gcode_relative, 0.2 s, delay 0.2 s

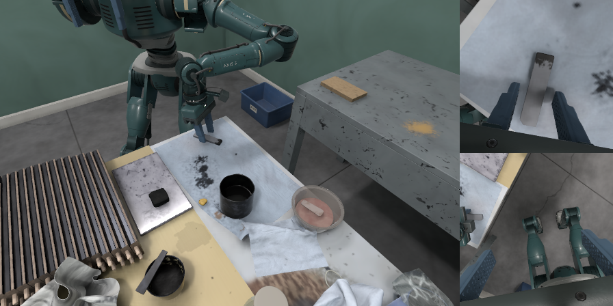R 347 59 332, 0 0 -100, 0 -100 0, 110. L 359 314 21, 3 17 -99, 97 -25 -1, 43. Camera 936 504 532, -70 -14 -70, -19 98 0

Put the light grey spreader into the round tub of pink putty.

T2 G91 G1 X0.0 Y0.3 Z-0.5
